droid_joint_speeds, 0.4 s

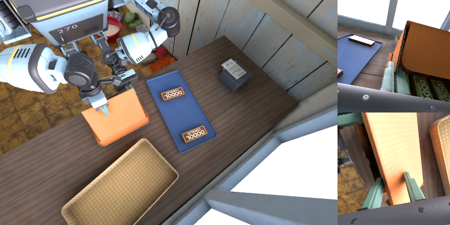R joints 144 18 -102 80 -76 85 -30, 596 -80 160, 9 0 -100, 100 -2 9, 41. L joints 121 21 -111 118 -2 -96 110, 586 51 100, 98 -1 -18, -1 -100 1, 2. Torso joints 277. Base. Camera 946 -54 764, -30 27 -91, 55 84 7

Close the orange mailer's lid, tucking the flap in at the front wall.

[0.00, 0.00, 0.00, 0.00, 0.00, 0.00, 0.00, 0.64, -0.01, 0.00, -0.01, 0.00, -0.01, -0.01, 0.01, 0.80, 0.000, 0.000, 0.000, 0.000]
